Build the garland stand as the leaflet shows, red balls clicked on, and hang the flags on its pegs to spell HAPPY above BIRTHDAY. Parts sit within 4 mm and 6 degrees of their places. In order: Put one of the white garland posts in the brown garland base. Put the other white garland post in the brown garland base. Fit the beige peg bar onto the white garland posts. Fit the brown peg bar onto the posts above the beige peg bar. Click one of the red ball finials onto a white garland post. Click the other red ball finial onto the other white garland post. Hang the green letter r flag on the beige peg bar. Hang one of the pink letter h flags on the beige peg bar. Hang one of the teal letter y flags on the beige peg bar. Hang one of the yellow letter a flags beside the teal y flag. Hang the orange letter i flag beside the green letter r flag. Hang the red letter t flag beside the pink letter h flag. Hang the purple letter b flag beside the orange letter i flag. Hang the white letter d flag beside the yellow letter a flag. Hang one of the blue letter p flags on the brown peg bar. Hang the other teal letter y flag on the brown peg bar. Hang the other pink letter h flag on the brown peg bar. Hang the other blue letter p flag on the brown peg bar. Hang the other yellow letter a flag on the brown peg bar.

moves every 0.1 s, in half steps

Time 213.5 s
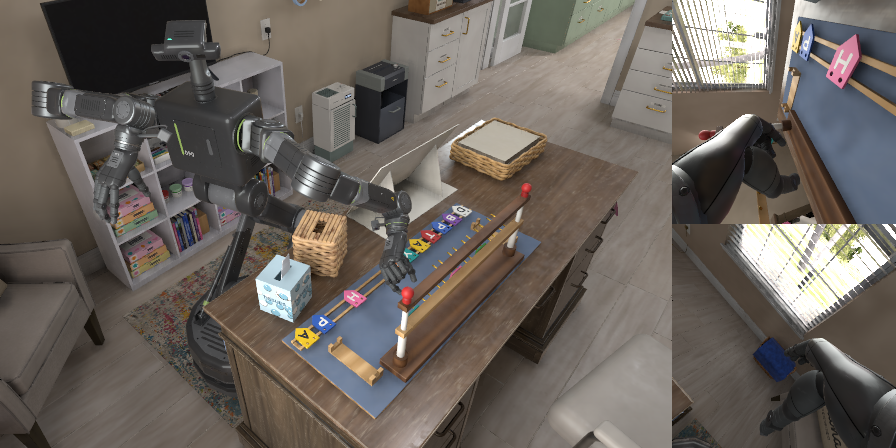C537 R373668491500600501456500410096t515488623i521606624m504606625r487607622l472604602e314628552 L547733487549574453568501573030t515484624i515422625m506457574r490459565l479461559e489654495

L537524619533500535500
L537524616534500534500e567538543
L539524617534500534500e571542552
L539524617534500534500
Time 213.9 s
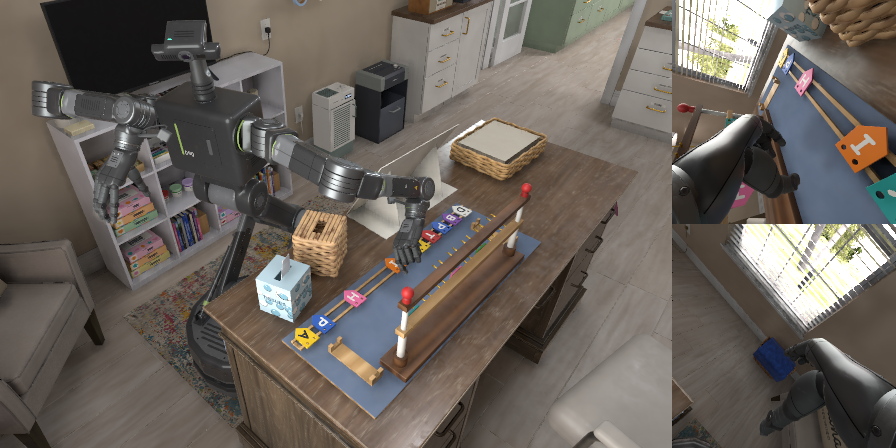C537 R373668491500600500456500410096t515488623i521606624m504606625r487607622l472604602e314628552 L555738513528592474569500573030t515484624i515422625m506457574r490459566l479461559e504661504

L537524616533498535500
L537524613531498534500
L537524607530500530500
L529520592525500526500
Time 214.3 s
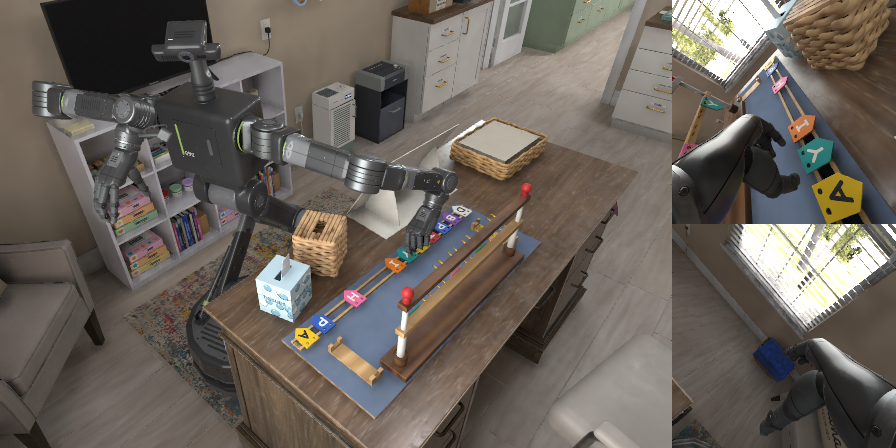C537 R373668491500600500456500410096t515488623i521606624m504606625r487607622l472604602e314628552 L562744537504600496568500573030t515484624i515422625m506457574r490459566l479461559e520667522

L521516571521500522500
L515514552516500515500
L511510538512500511500
L506506520
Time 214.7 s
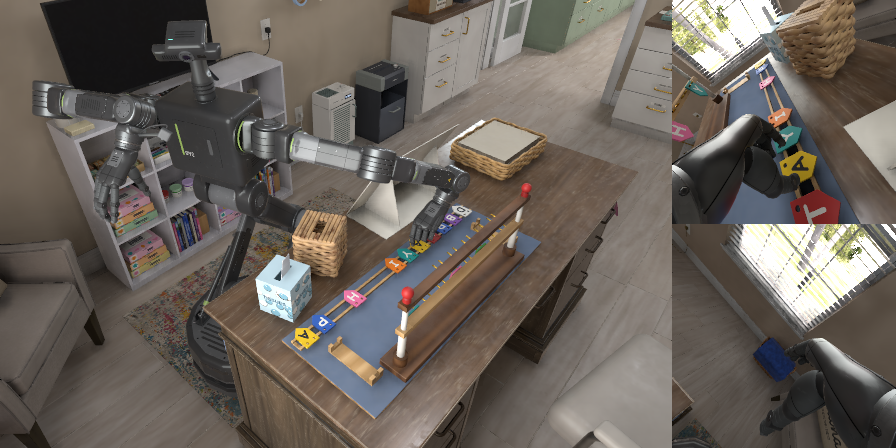C537 R373668491500600500456500410096t515488623i521606624m504606625r487607622l472604602e314628552 L566746550491599508568500573030t515484624i515422625m506457574r490459566l479461559e527669536

hold
hold
L496500499501500499500
L497500500
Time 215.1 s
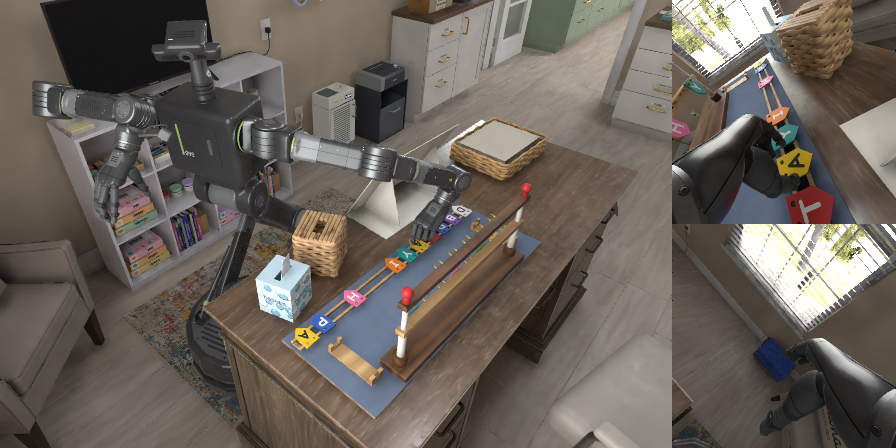C537 R373668491500600500456500410096t515488623i521606624m504606625r487607622l472604602e314628552 L566747551490599509568500573030t515484624i515422625m506457574r490459566l479461559e527669537

L499502499
L499512499500502500500
L499524499
L499528499500502500500
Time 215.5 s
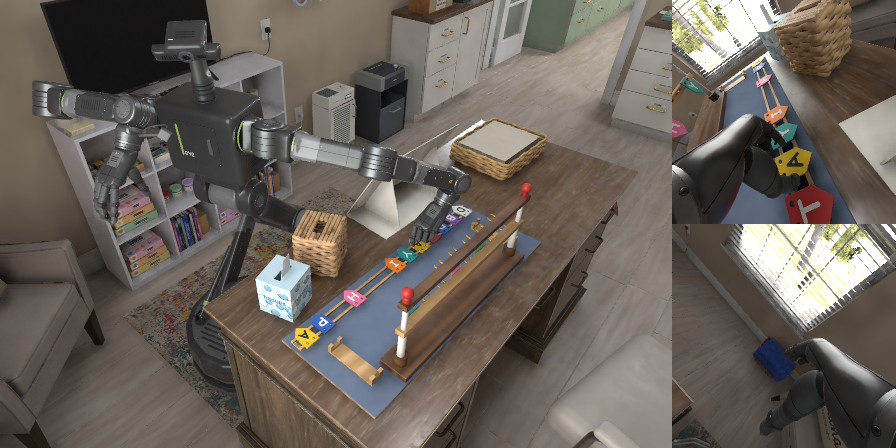C537 R373668491500600500456500410096t515488623i521606624m504606625r487607622l472604602e314628552 L566749551490599510569500573030t515484624i515422625m506457574r490459566l479461559e527670538

L499526499
L497522500
L497518500
L497512500
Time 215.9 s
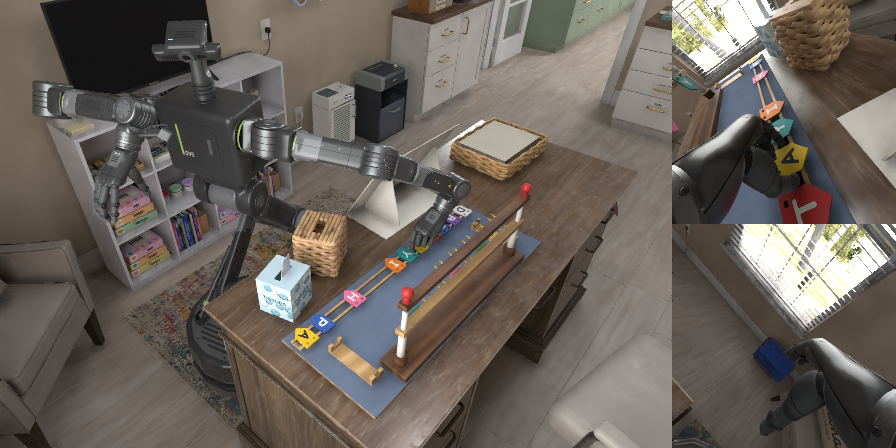C537 R374668491500600500456500410096t515488623i521606624m504606625r487607622l472604602e314628552 L566754551490599510569500572030t515484624i515422625m506457574r490459566l479461559e528671541

hold
hold
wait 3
L497500497
hold
